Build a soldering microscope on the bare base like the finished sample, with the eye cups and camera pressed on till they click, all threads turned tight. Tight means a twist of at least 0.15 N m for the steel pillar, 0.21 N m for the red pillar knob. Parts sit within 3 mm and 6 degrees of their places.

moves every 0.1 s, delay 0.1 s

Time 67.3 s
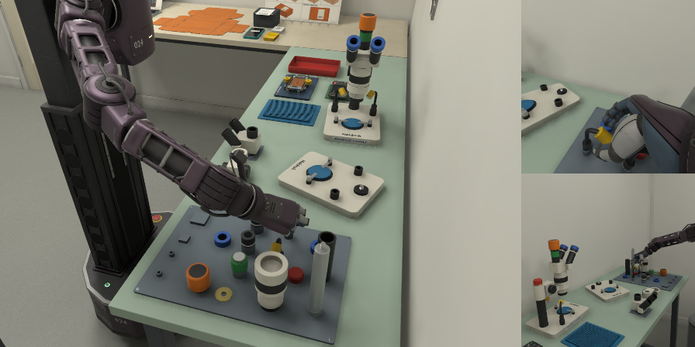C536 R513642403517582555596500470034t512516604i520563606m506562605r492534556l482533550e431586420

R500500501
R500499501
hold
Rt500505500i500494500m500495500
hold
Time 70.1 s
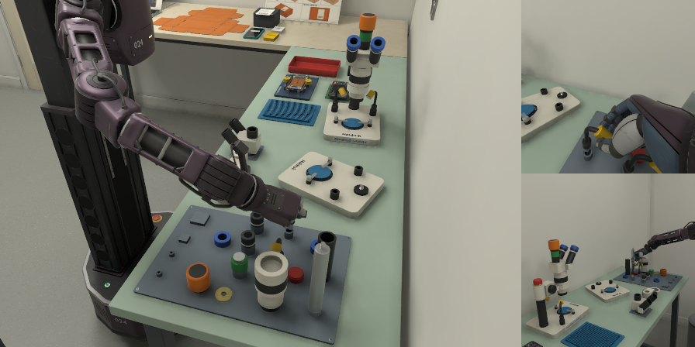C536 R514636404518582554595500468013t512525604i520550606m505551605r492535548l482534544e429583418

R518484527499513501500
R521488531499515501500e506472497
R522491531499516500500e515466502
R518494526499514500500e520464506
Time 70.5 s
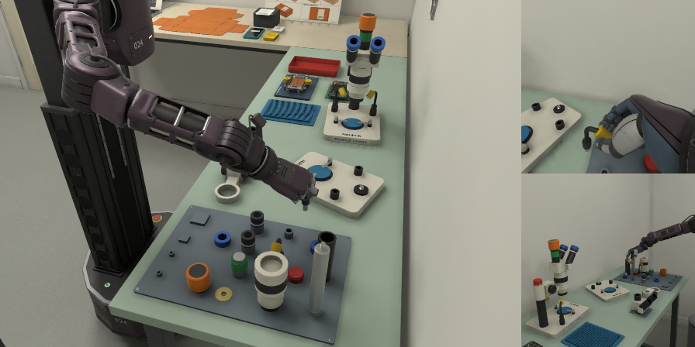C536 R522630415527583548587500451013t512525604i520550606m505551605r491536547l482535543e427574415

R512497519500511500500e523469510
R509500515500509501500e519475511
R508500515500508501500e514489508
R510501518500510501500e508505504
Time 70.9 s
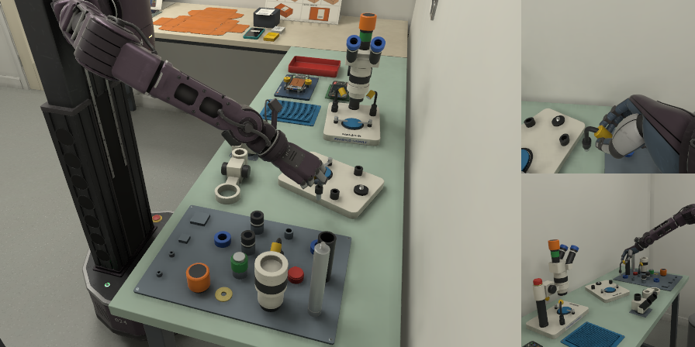C536 R528629423533584543579500439013t512525604i520550606m505551605r491536547l482535543e436561419

R514501523499514501500
R517501525499517501500
R517502525499516500500
R514503521499513500500
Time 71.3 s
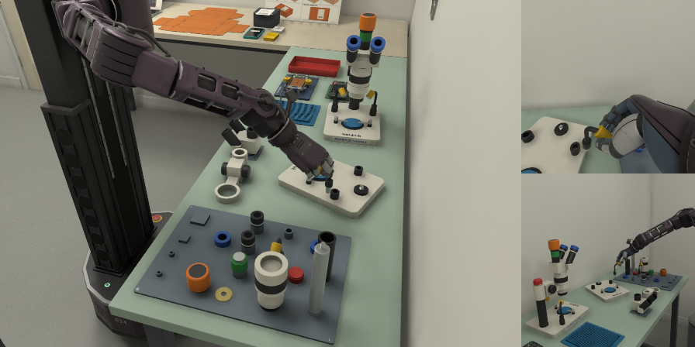C536 R535630431540585535565501424013t512525604i520550606m505551605r491536547l482535543e440565422

R509503515500509500500
R504502508500505500500
hold
hold
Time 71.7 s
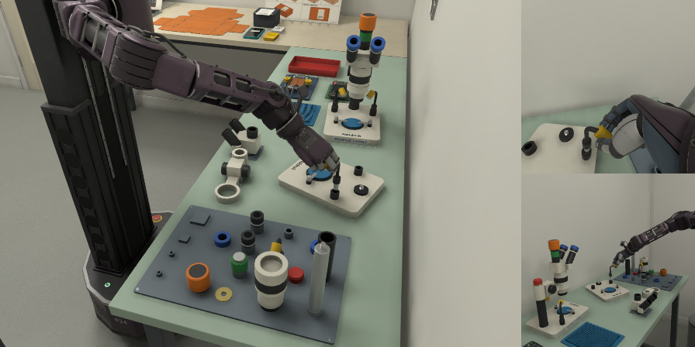C536 R538632436544585530556501417013t512525604i520550606m505551605r491536547l482535543e446568426

R499499501
hold
Rt501519494m499492497r500501500
hold
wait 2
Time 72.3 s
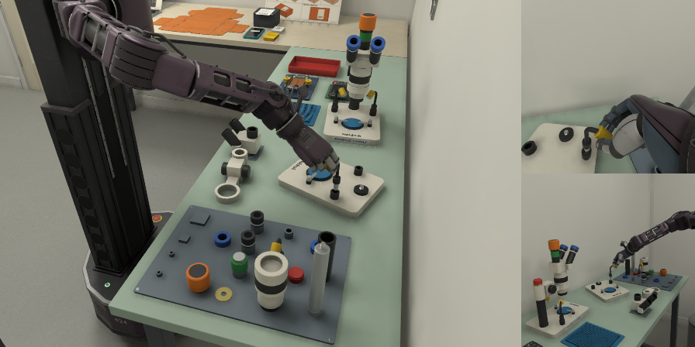C536 R538632436543585530556501417013t511524604i520550606m505551605r491536547l482535543e446568426

R499500501501500500500
R499500501502500501500
R499501500502500501500
R499500500502500501500
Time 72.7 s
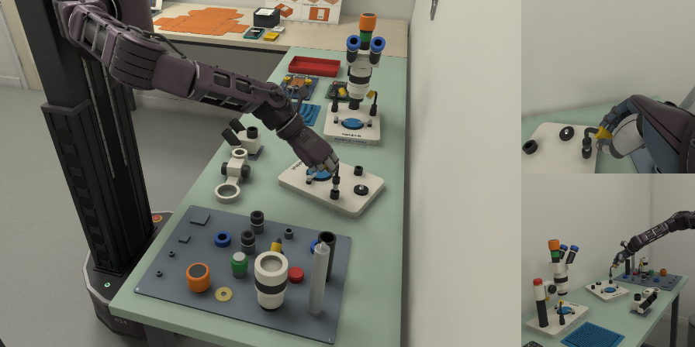C536 R538632436543585532556503417013t511524605i520550606m505551605r491536547l482535543e446568426

R499500501
hold
Rt503520493
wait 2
R499501501
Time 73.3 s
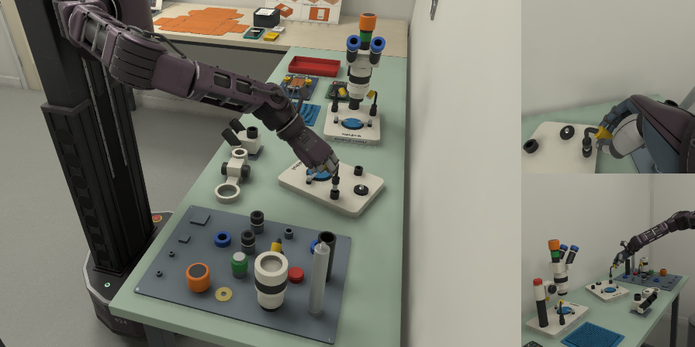C536 R538632436542585533556504417013t511524604i520550606m505551605r491536547l482535543e446568426

R500502501
R500502500
R500502500
R500503501
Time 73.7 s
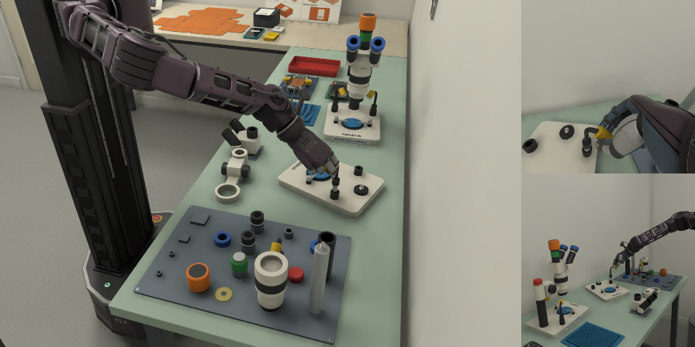C536 R538633436542585533556504417013t511524604i520550606m505551605r491536547l482535543e446569426

R500503501
R499503501
R499504502
R500504502
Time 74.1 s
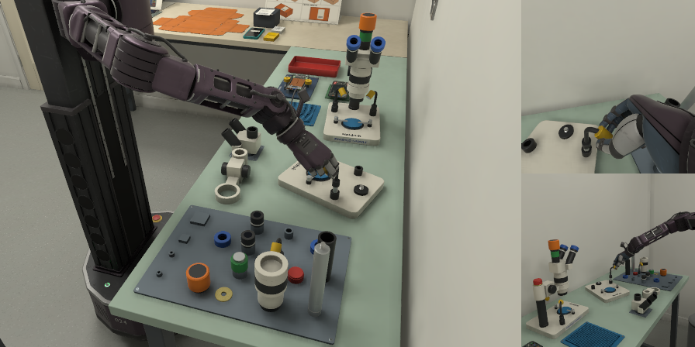C536 R538634436542584533556504417013t511524604i520550606m505551605r491536547l482535543e446570426

R501499501
hold
hold
hold
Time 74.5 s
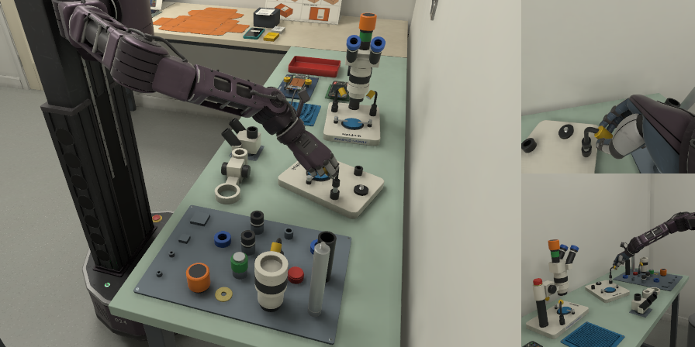C536 R538634436542585533556504417013t511524604i520550606m505551605r491536547l482535543e446570426

hold
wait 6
R499501502t504520493
R499502502
R500503501
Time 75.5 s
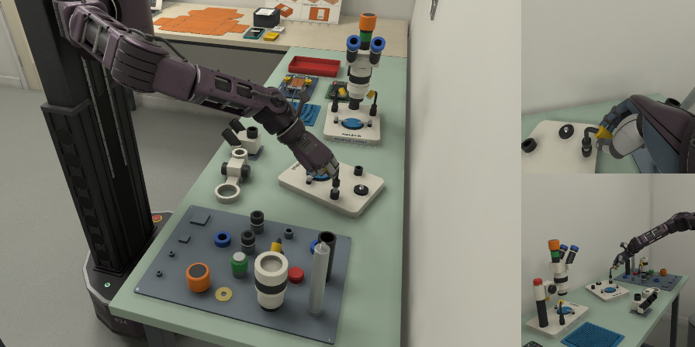C536 R538634436542585533556504417013t511524604i520550606m505551605r491536547l482535543e446570426

R500503501
R500500501
hold
hold
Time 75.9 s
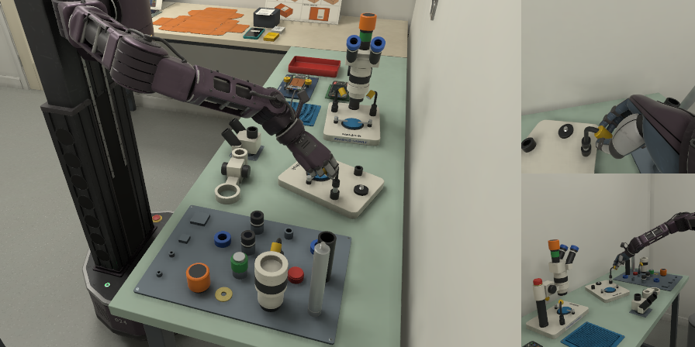C536 R538634436542585533556504417013t512524604i520550606m505551605r491536547l482535543e446570426

R500500502
hold
hold
hold
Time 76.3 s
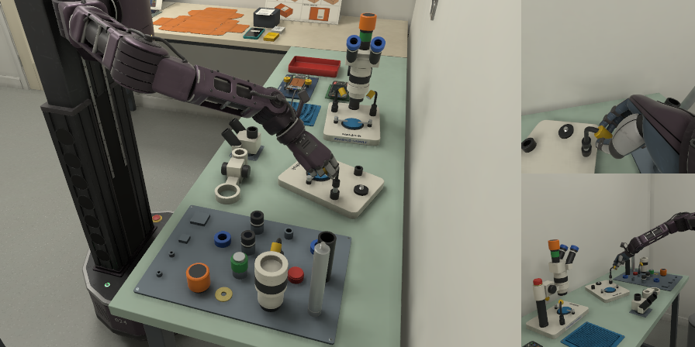C536 R538634436542585533556504417013t512524604i520550606m505551605r491536547l482535543e446570426

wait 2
Rt501510498i499494498m500496499
Rt500501500i500499500m500499500
Rt500498500i500502500m500502500
Rt500496500i500504500m500504500
Rt501493499i500512499m500509499r500500501l500500501
R500499501i500510500m500508500r500498505l500498504
Rt501498500i500506500r500499503l500499503
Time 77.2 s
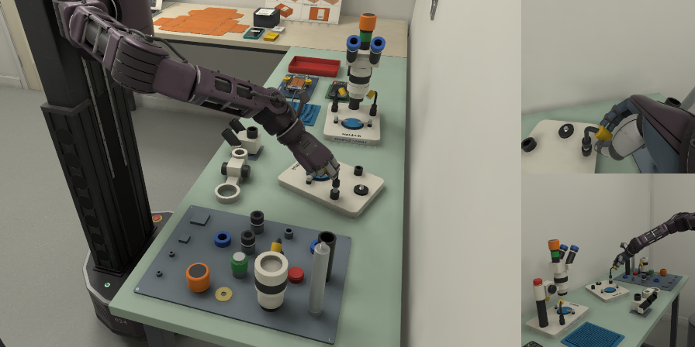C536 R538635436542585533556504417023t512520605i520555606m505555605r491536547l482535543e446570426

Ri500501500r500498505l501498504
Rr500499504l500500502
Rt500501500m501500500r500499504
R500497501r500500502l500500501
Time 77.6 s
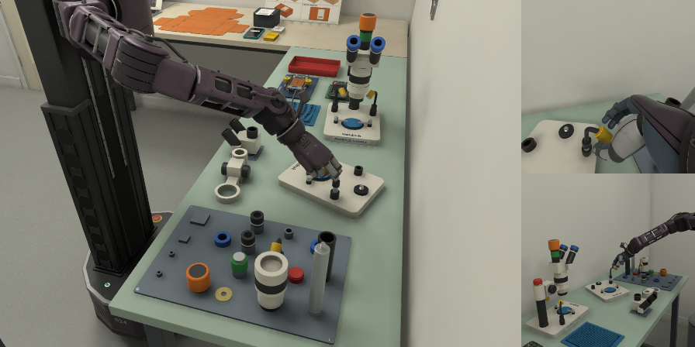C536 R538635436542585533556504417031t513517605i520561606m505561605r492534553l482533547e446570426

R500495501r500500501l500500501
R499491502
R499485502l501500501
R499483501
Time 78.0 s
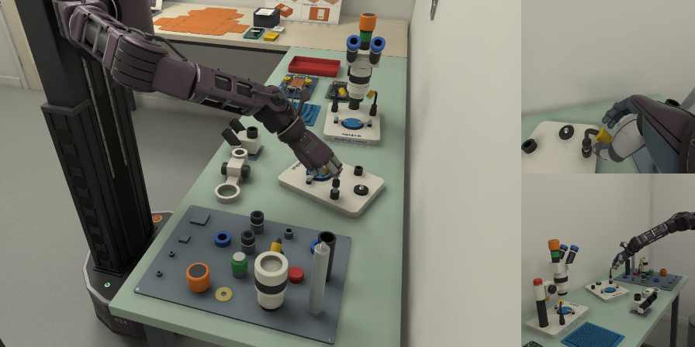C536 R538633436542585533556504417030t513518604i520561605m506561605r492534555l481534549e446569426

R499486501
R500492501
R500496501l500499501
hold
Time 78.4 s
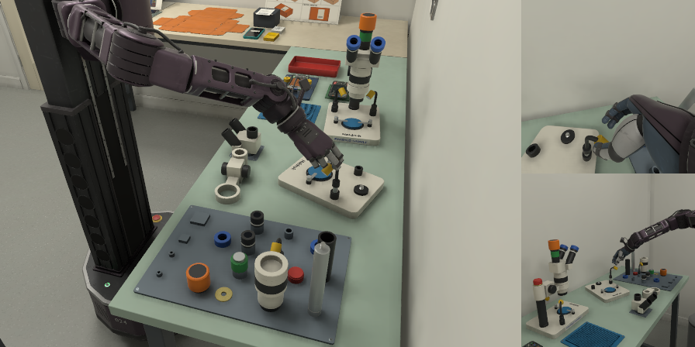C536 R538627436542585533556504417030t513518604i520561605m506561605r492534555l482534549e445566425

hold
Rt504502500i500503500m500501500
Rt524514498i502519499m500511503r500500504l500500501
Rt540531488i502538493m500532502r499508529l500500512
Rt539546474i502547484m499549493r495543545l494519534
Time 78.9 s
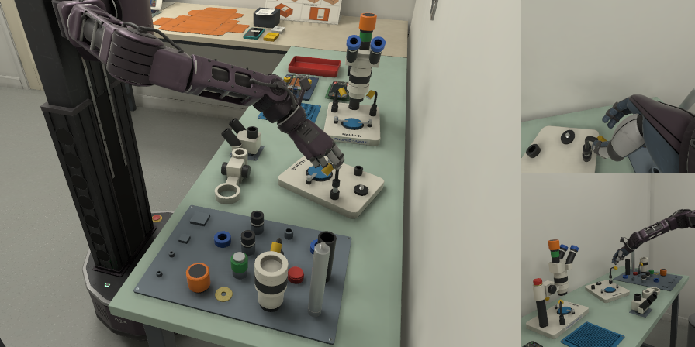C536 R538627436542585533556504417031t520521605i520566606m506563606r492534556l482533550e445566425

Rt518552463i501536481m498551482r494579527l484554531
Rt495544467i500520485r495575502l482565511
Rt490525480i500509492r498545485l489549491
Rt493509493i500507493m499507493
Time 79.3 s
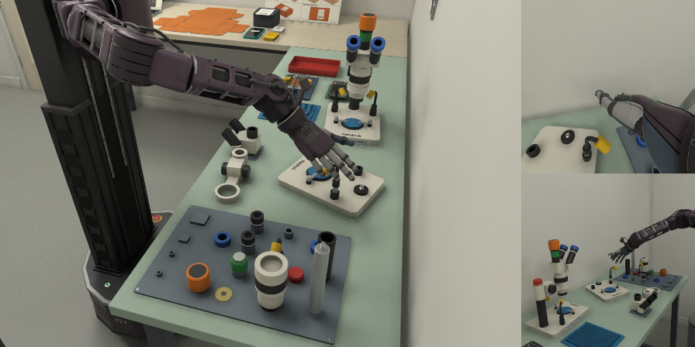C536 R538627436542585533556504417028t558577569i522614588m504621594r486603596l468578587e445566425

Rt494503500m500505494r500508492l502507494
Ri500502497l501505495
Ri500501498l500504496
Ri500502497
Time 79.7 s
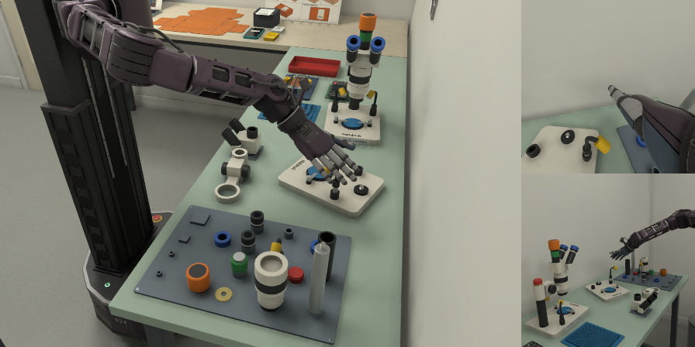C536 R538627436542585533556504417024t548587563i522619583m504628586r485620583l467601574e445566425

Ri500502497
Rt501500500
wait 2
R502502502496502500500t498501500
R505505502492504500500t497501500
R509509502488507499500
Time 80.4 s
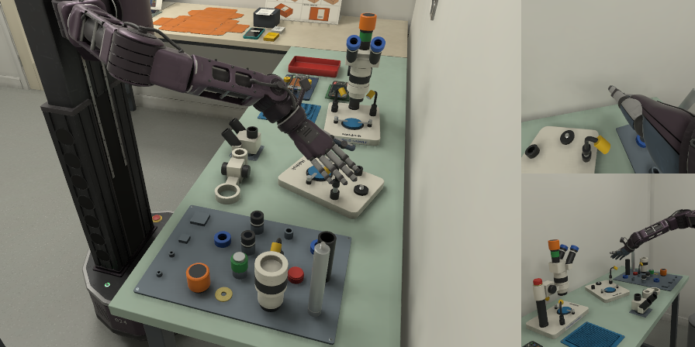C536 R539628436542585531555503417024t548587563i522619584m504629585r485621582l467603572e446567426

R511511502485508499500t499500500
R512513502483509499500t501500500e523509523
R513513502482509499500
R513513503482509499500
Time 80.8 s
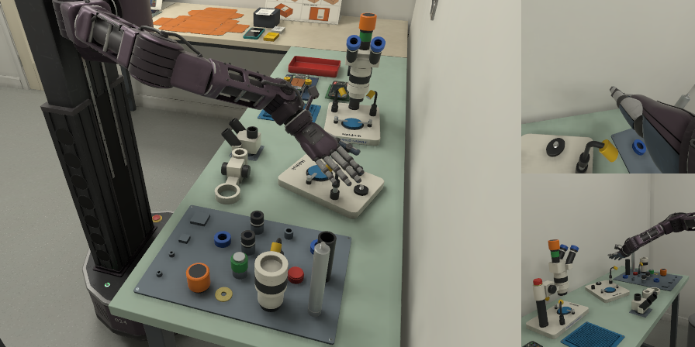C536 R543633435545589508546485412023t546587563i522619584m504629585r485621582l467603572e454570433

R512514503483508499500
R510515502485507499500
R508515502488506499500
R505516502493504499500
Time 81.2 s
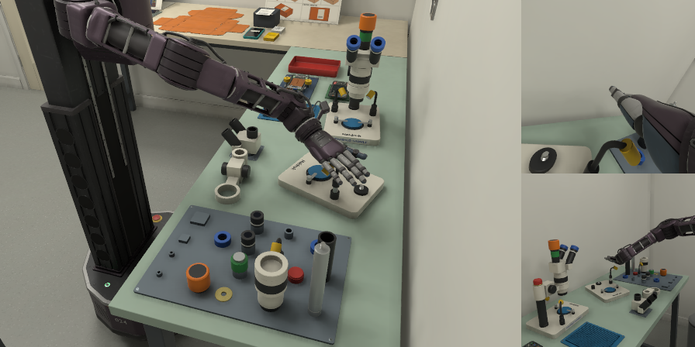C536 R549639435546587481535463414024t547587563i522619584m504629585r485621582l467603572e463578446

R502516502t501500500
R500513501
R500509501
R500507502
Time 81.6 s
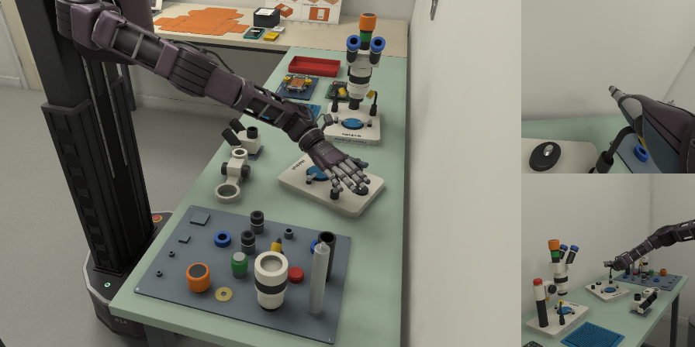C536 R551646435546585474532457415024t548587563i522619584m504629585r485621582l467603572e465585453

R501507504t499501500
R502509504
R502511504
R502512504
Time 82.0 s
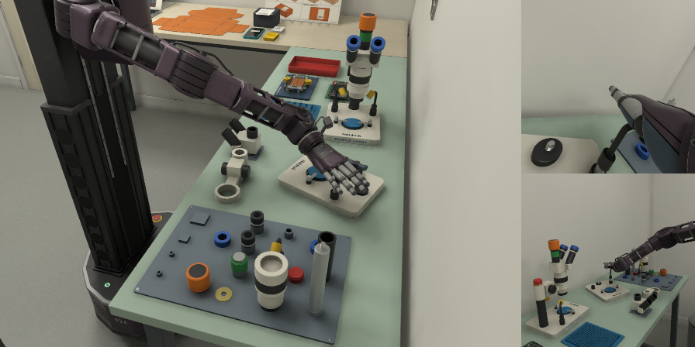C536 R550647435546585474532457415024t547587562i522619584m504629585r485621582l467603572e466587455

R502511504
hold
R503510503
hold
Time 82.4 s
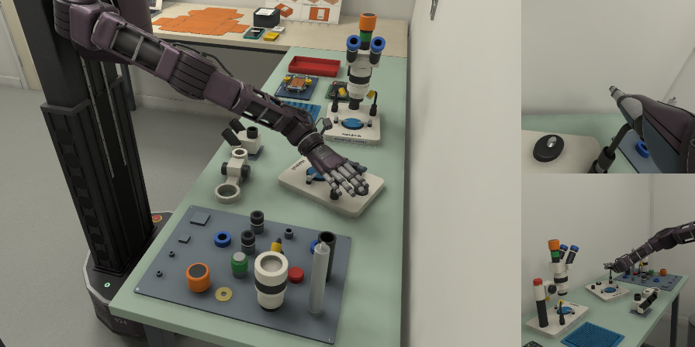C536 R550648436546585474532457415024t547587562i522619584m504629585r485621582l467603572e466588456

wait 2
R502509503
R503511503
R503513503
R503514503
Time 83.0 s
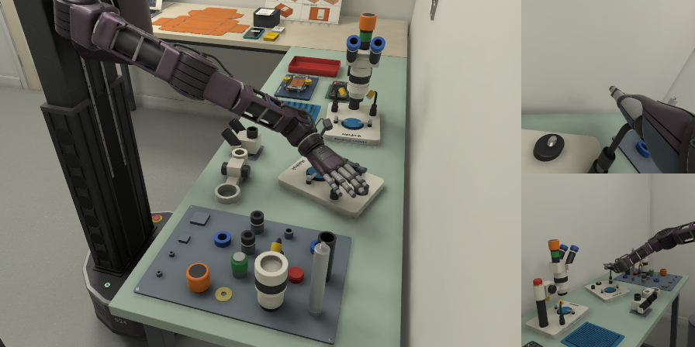C536 R550649435545585474532458415024t547587562i522619584m504629585r485621582l467603572e466588456

R503514503
R503515503
R502514503
R502515503
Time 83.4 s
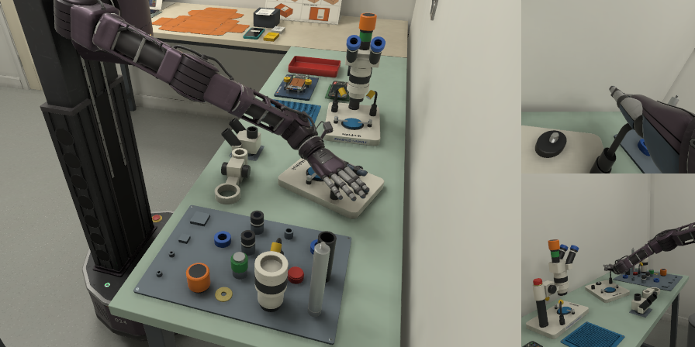C536 R551650435545585474532457415024t547587562i522619584m504629585r485621582l467603572e466590458

R503515503
hold
hold
R503511504
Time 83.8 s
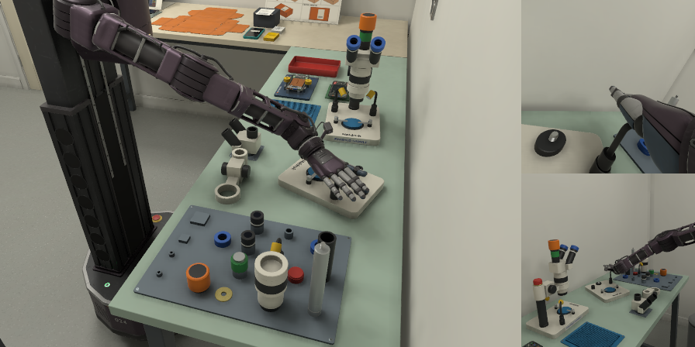C536 R551651435545586474532458415024t547587562i522619584m504629585r485621582l467603572e466591458

R502507503
R502499502
R501491501500500498500
R499484500502499498500
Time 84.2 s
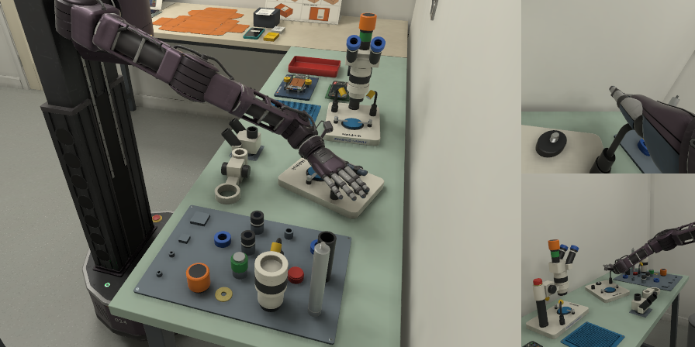C536 R551650435545586475533458415024t547587562i522619584m504629585r485621582l467603572e465589456

R494479500504498499500
R490479500509496500500
R488482500513494500500
R487484499515492500500
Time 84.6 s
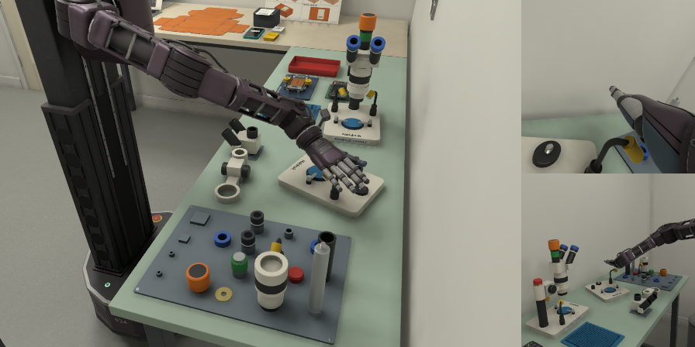C536 R549642435546587486536466413024t547587562i522619584m504629585r485621582l467603572e463582447

R487486500515492501500
R487486500515492501500
R487485501516492501500
R487487500516492501500
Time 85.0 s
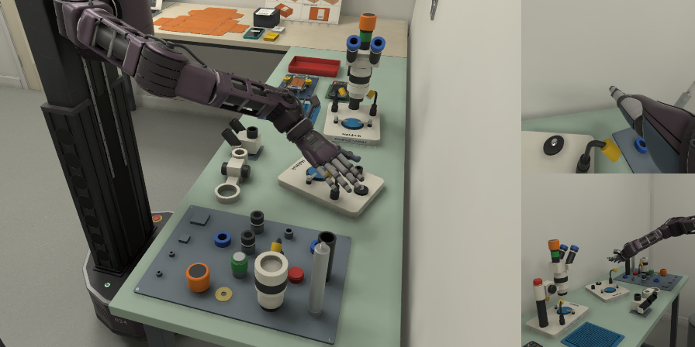C536 R543636436546588511547487413024t547587562i522619584m504629585r485621582l467603572e454576434

R489488500514492501500
R491491500510494501500
R494493501506497500500
R497496501503499500500
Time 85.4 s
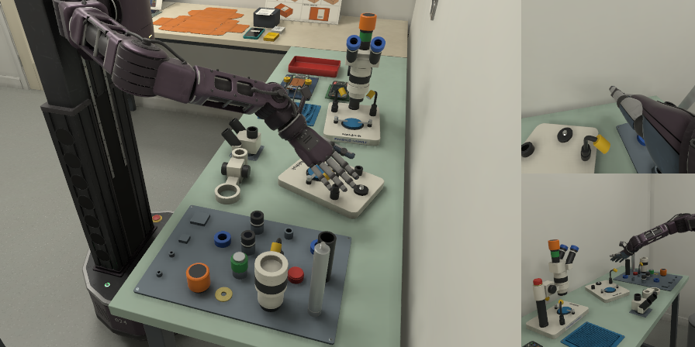C536 R539632436542585531555503416024t547587562i522619584m504629585r485621582l467603572e446572426

hold
hold
Ri500499500
Rt509493504i500496504m500498502r500499501
Rt519472517i499487511m500489510r500482514l501493506
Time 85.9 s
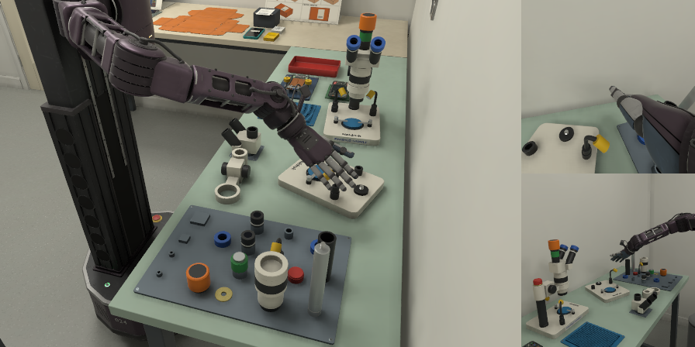C536 R539631436542585532555504417023t547587562i522617585m504629585r485621582l467603572e445571425

Rt512447532i499480514m501477516r503438516l505465516
Rt484428537i499479513m501468516r506417486l513437501
Rt451427525i499485507m501472510r506435462l514441476
Rt454450511r503472461l505464467
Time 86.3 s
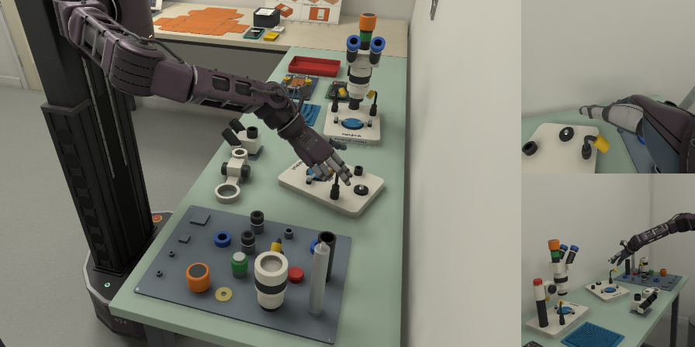C536 R539631436542585532555504417057t554528599i520593603m505601603r490546588l477554583e445571425

Rt469474499l504490476
Rt490490497r500499494l504499492
Rt496496498r500501496l502500496
Rl502501497
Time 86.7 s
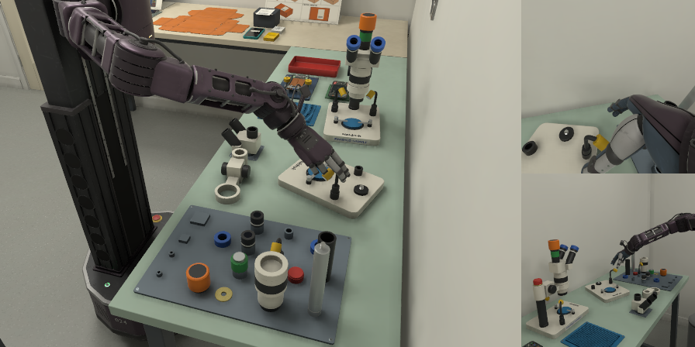C536 R539632436542585532555504417080t514491603i520589604m505590605r491533558l481532553e445571425

Rt499499500r500500498
Rr500500499l500500499
hold
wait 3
R499503502500503500500t499515501i500487501m500490500
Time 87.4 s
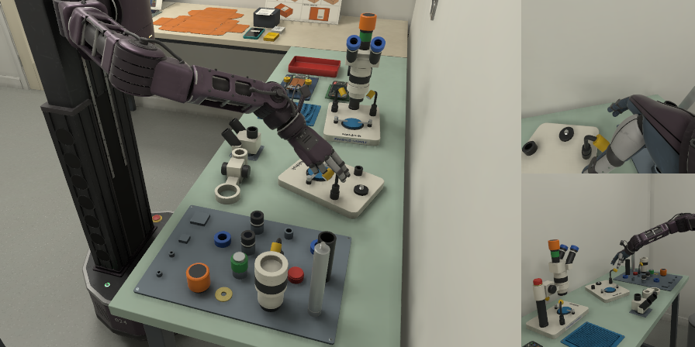C536 R539632436542585532555504417080t513489603i520589604m505590605r491534555l482533550e445571425

R498506502500508500500t499517501i500483501m500488500e504503503
R497510503500513500500t500515501i500485501m500488500e505504505
R497512503500517499500t500513500i500487500m500488500
R497513503500518499500t500514500i500487500m500488500
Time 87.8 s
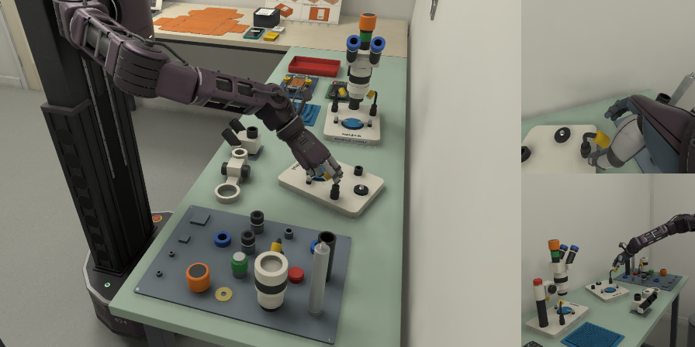C536 R538635436546585526543505410056t513506604i520572605m505577605r491534555l482533550e447572427

R496513504500516500500t500513500i500488500m500488500
R495508506500510500500t500504500i500495500m500488500
R493503508500505500500t500503500i500497500m500495500
R492501509500502500500t500502500m500495500
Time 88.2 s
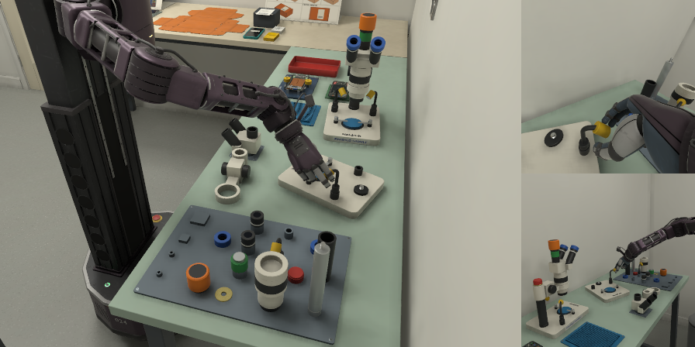C536 R537639437551584517525505403031t513518605i520560605m505562605r491534555l482533550e450577430

R492500510i500498500m500500499
R493500511t501508498i499494499m500497499r500500498l500500498
R494500512t501514496i499490498m500495498l501500498
R495500513t501515495i499488497m500493498r500500497
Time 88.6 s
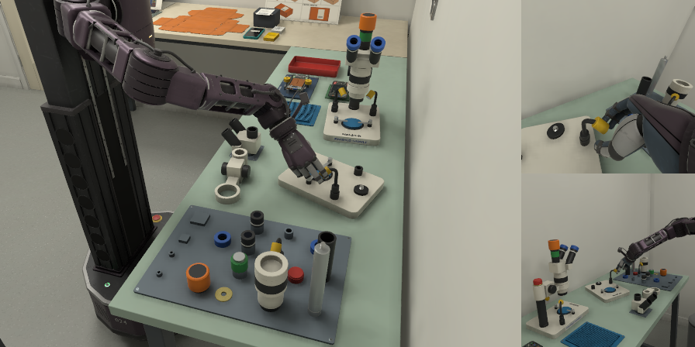C536 R534640441551584516524504403025t513523604i520562606m505559604r491534554l482533549e449577429

R496499514t501512496i499487497m500493498l501501498e503498502
R498499514t499489503i500502500m500503502r500500502l500500501e504498503
R500499514i500504501r500500502e505499504
R502499514i500504501
